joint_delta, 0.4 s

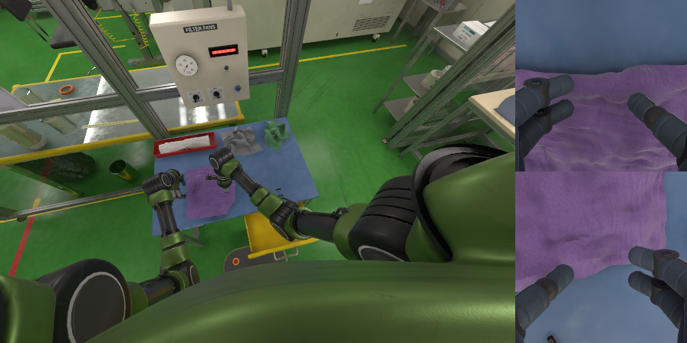R joints -32 15 81 15 -108 44, 506 49 882, 37 0 -93, 91 -17 37, 45, tips 0 -32 146, 12 30 146, -12 30 146. L joints 10 -3 103 14 -62 158, 506 273 884, 0 0 -100, 99 -17 0, 44, tips 0 31 146, 12 -30 147, -12 -30 147. Torso joints 722. Base. Camera 96 -14 1709, 45 -11 -88, -23 -97 0

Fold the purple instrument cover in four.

R513519452526491500501t500500500i500500500m500501500 L487502474491526514501t500500500i500500500m500500500 B500500500
